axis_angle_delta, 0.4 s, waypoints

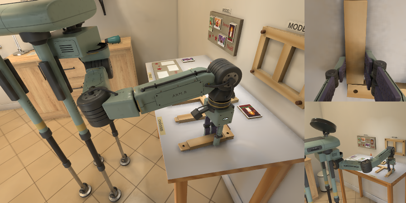R 720 -270 21, 1 0 -100, -35 94 0, 31. Base. Camera 598 -685 478, -16 80 -58, 99 12 -10

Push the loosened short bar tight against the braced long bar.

position: -0.1 0.4 0.0; rotation: 0.00 0.00 -1.00 4.0; gripper: 0.0
